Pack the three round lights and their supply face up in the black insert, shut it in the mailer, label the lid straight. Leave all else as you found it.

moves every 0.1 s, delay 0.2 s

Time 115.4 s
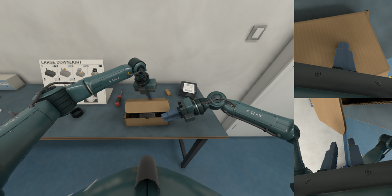C541 R513589324413549494548587508023e617561277 L505596362529594515591477467000e429552310 E500541

hold
R501500501500500500500
R502503507500499500500 L500501500500499500500
R504509518500498500500 L501501501500498500500
R504515524 L502501502500497500500
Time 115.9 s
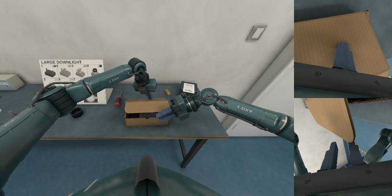C541 R512590325414550492550586505023e616561280 L505595362529594515592477467000e429552311 E500541

R502519522500501501500 L501500502
R501519521501505500500
R501517520501508500500
R502514519500508500490 L500505498
R503512518500506500500 L500506497
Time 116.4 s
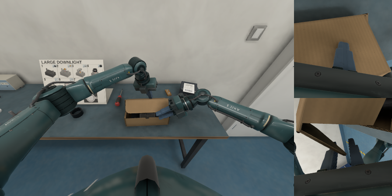C541 R513599335414550495550587503023e611566283 L506594364529594517592477470000e429551311 E500541

R504510516500504500481 L501508495
R504508514 L501509494
R504504511501503500500 L500510492499501500500
R502500509501505500500 L500514491500501499500
R501498505501507500500 L500514491501500498500
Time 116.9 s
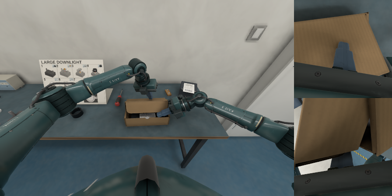C541 R514604342414550500550586500000e609568284 L506597362530594517592476469000e428553310 E500541

R501498501501509500500 L501514492501500498500
R501499498500510500500 L501513492501500498500
R501498495500510501500 L501515492
R502495491501508501500 L501516492500501499500
R504491486501507501500 L501517493500501499500
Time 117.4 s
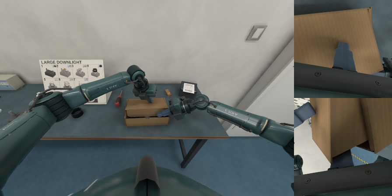C541 R514605340415551511550586493000e613567280 L506601359533592521591474469000e424556308 E500541

R508488482 L501515494501500498500
R512485477500502500500 L501513495501500498500
R519478477 L501511496
R528472480 L500510497500500499500
R535468485 L500507498
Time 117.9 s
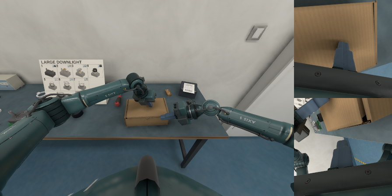C541 R520598331415550518549587490000e621560271 L506607357536591523591473468000e422560306 E500541

R538466489 L500506499
R535468494 L500505499
R528473497
R518482499
R508492500
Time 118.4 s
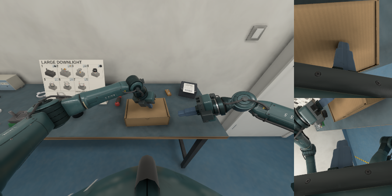C541 R537581326415550518549587490000e630549257 L506608357536590524590472468000e421561306 E500541

L500505499
hold
hold
R507505510508496494540 L498488498
R514509519517493489540 L494473497500500501500
R517510524521491486540 L483466495502499501500
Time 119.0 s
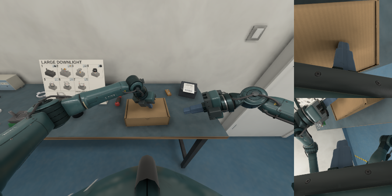C541 R539579326415550518550586491000e631548257 L506608357536590523590472468000e421561306 E500541

R517509523521491486537 L471470491503498501500
R516509524521491486500 L460475489503497502500
R517510524521491485500 L456478488504497502500
R517510524521491485500e498500506 L454479488504498502500
R517510524521491486500e498499506 L454479488504498502500
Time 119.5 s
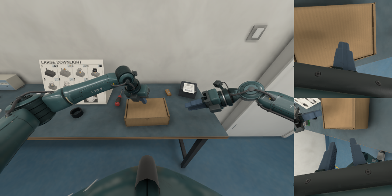C541 R548584338426562526567568530038e629550261 L493593353533590528592476470000e406554302 E500541

R517510524521491486500 L454479487504497502500
R517509524521491486500 L454480487504497502500
R517508524521491486500 L454479487504497502500e465486470
R517508524521491486500 L454480487504497502500e466484467
R517509524521492486500 L455479488504497502500
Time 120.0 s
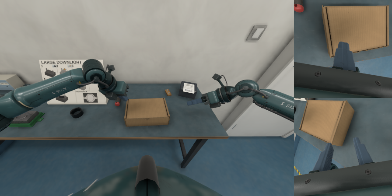C541 R557589350438568539573531561043e628550264 L469582347529588537594481472000e387548288 E500541

R517509524521492486500 L455479488504497502500
R516508524521491486500 L454479487504497502500
R516507525521491486500 L457481488504497502500
R516507525521491486500 L473488492
R517507524521491486500 L490496498
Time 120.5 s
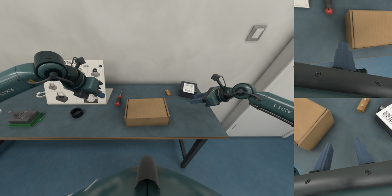C541 R566594363447565555564487576043e626553265 L445572340524586545596486477000e372541269 E500541

R516507524521491486500
R516507524521491486500
R516506524521491486500
R516506523521491485500 L500500500
R515506523521491485500
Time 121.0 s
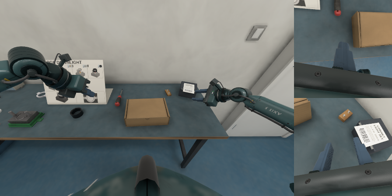C541 R574597376452554569542445572043e624559267 L440570339523586547596487477000e371541267 E500541

R514506522520492487500
R509504514513495492500
R504502505505498496500
hold
hold
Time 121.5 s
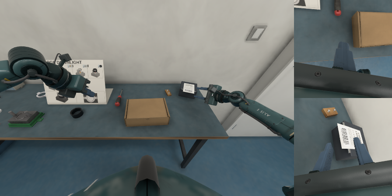C541 R580600385452541578520419555043e620567269 L440570339523586546596487477000e371541267 E500541

R496506508
R493512517500499500500
R490514521 L500500500
R490510520
R490506518
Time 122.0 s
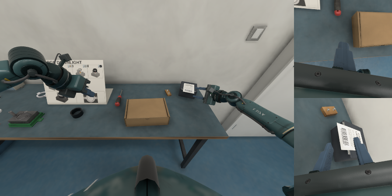C541 R579603390452542577519419556043e615570274 L440570339523586546596487477000e371541267 E500541

R490503516
R494501511
hold
R500500500
R500500499500500500460
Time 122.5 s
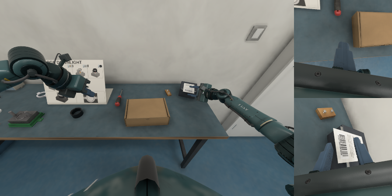C541 R575605397452542577519419556043e609572281 L440570339523586546596487477000e371541267 E500541

R500500500500500500460
R500500500500500500463
hold
hold
hold
